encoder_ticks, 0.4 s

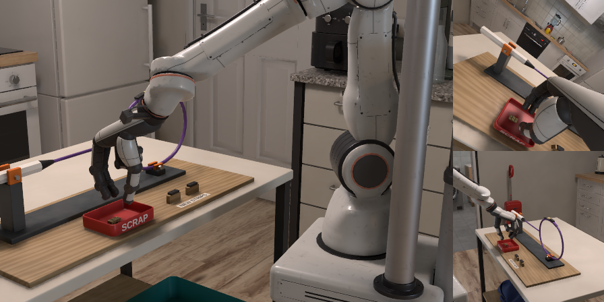R joints -28 -4 127 -53 39 60, 534 179 85, 1 0 -100, 98 -18 1, 30, tips 21 41 177, 34 92 178, 9 92 178, -14 57 93, -30 55 85. Torso joints 387. Base. Camera -267 1285 585, 42 -86 -29, -90 -44 1
1727,2000,3491,1447,2490,2729,30,21,41,177,34,92,178,9,92,178,-14,57,93,-30,55,85,387,0,0,2048

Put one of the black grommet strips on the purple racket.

1876,1908,3580,1569,2405,2539,32,21,40,177,34,93,178,9,93,178,-14,57,93,-30,55,85,387,0,0,2048
